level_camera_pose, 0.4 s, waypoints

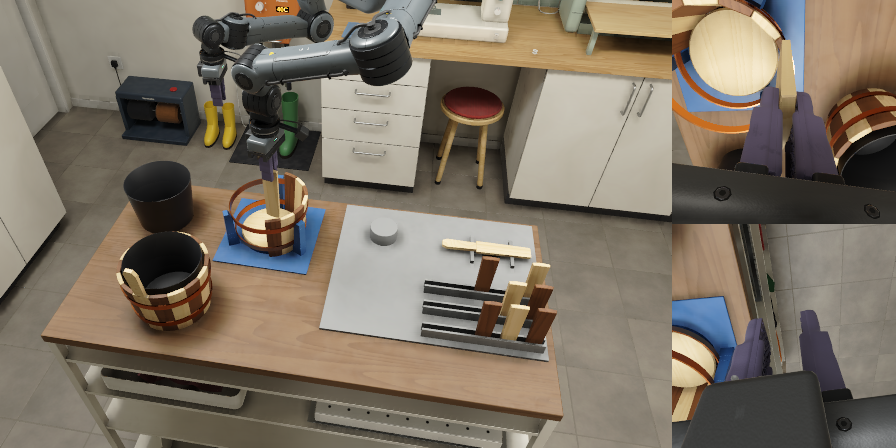R -341 875 1445, 0 100 0, 9 0 100, 25. L -154 840 1049, 0 100 0, -39 0 -92, 10. Base. Camera 1155, 1 69 72, 100 -1 0
R415719611500600500509500600025 L461710512500600500461500408010 B500500500

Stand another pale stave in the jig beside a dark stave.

L449710515500600500481500402009
